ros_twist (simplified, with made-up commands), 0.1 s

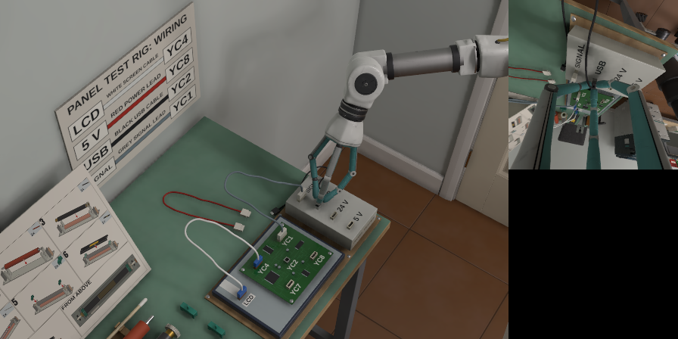R 508 -220 80, 6 49 -87, -94 32 11, 7, tips 0 -9 200, 9 7 200, -7 6 199. Base. Camera 172 761 1437, 29 -56 -78, -89 -46 0

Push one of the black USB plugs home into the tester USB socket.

twist: {linear: {x: 0.005, y: 0.009, z: 0.005}, angular: {x: -0.39, y: 0.16, z: -0.23}}
gripper: {position: 0.000}
thumb: {thumb_x: 0.000, thumb_y: 0.000, thumb_z: 0.000}
index: {index_x: 0.000, index_y: 0.000, index_z: 0.000}
middle: {middle_x: 0.000, middle_y: 0.000, middle_z: 0.000}
cmd_vel: {linear: {x: 0.000, y: 0.000}, angular: {z: 0.00}}
